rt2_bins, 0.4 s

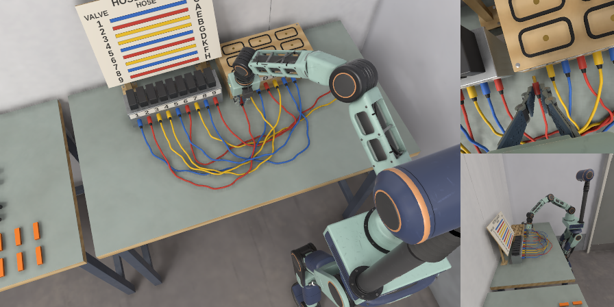R 652 229 55, 19 0 -98, -1 -100 0, 15. Base. Camera -152 506 1295, 44 -12 -89, -32 -95 -3

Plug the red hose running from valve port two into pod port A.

0 134 125 128 128 128 128 254 128 128 128
